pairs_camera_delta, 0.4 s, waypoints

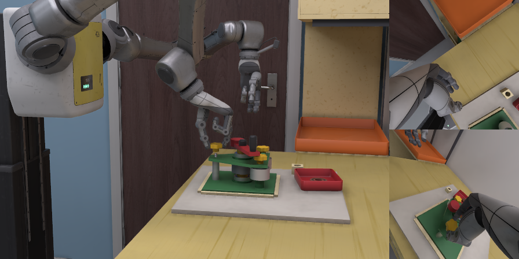R 57 36 1426, 2 98 18, 99 -5 16, 15, tips 15 28 134, 16 70 135, 7 48 68, -12 46 60. L 181 -79 1692, -13 82 -56, -13 -57 -81, 30, tips 15 -27 135, 26 -74 136, 7 -74 135, -11 -43 71. Base. Camera 411, 0 -98 -18

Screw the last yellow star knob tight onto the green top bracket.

R: position x=+0 y=+2 z=+0 rotation rx=+0.2 ry=+0.4 rz=+0.1 grip=-14 thumb thumb_x=+1 thumb_y=+16 thumb_z=-5 index index_x=+2 index_y=-16 index_z=-5 middle middle_x=+0 middle_y=+0 middle_z=+0 | L: position x=+0 y=+0 z=+0 rotation rx=-0.1 ry=+0.0 rz=+0.0 thumb thumb_x=+0 thumb_y=-1 thumb_z=+0 index index_x=+0 index_y=+0 index_z=+0 middle middle_x=+0 middle_y=+0 middle_z=+0 ring ring_x=+0 ring_y=-1 ring_z=-1 | base forward=+0 left=+0 turn_left=+0.0
